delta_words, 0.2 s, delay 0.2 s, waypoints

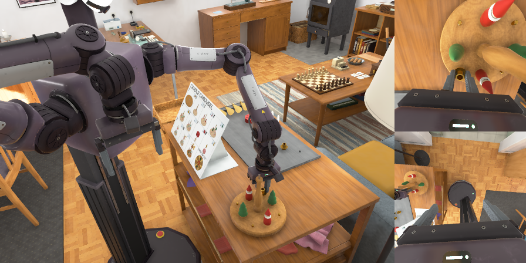R -182 410 496, 0 100 0, -85 0 -53, 110. L 180 823 753, -1 100 1, -96 0 -29, 23. Base. Camera 1651, -5 57 82, 100 9 0

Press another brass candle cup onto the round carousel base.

R left 1 away 1 tipaway 0 L right 2 up 41 away 7 tipaway 0 open 3 B500500500
